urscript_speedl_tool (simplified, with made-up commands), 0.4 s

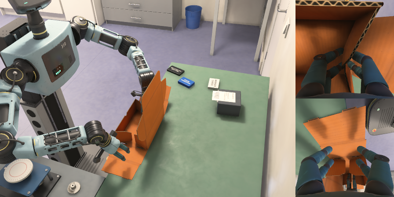R -189 911 706, 25 92 29, -82 5 57, 58, tips 19 -37 131, 19 37 131, -19 37 131, -19 -37 131. L -57 951 980, -1 100 0, 36 0 93, 0, tips 18 5 130, 19 -9 130, -19 -2 128, -19 13 129. Base. Camera 1770, -4 65 75, 100 7 0

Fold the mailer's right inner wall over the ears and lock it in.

right: speedl(in_tool([0.157, 0.062, -0.039, 0.92, 0.12, 0.19]), a=5)
right: rq_move(123)
right: set_thumb([0.000, 0.000, 0.000])
right: set_index([0.000, 0.000, 0.000])
right: set_middle([0.000, 0.000, 0.000])
right: set_ring([0.000, 0.000, 0.000])
left: speedl(in_tool([0.000, -0.001, 0.000, 0.00, 0.00, 0.00]), a=5)
left: rq_move(255)
left: set_thumb([0.000, 0.000, 0.000])
left: set_index([0.000, 0.000, 0.000])
left: set_middle([0.000, 0.000, 0.000])
left: set_ring([0.000, 0.000, 0.000])
set_base([0.000, 0.000, 0.000])
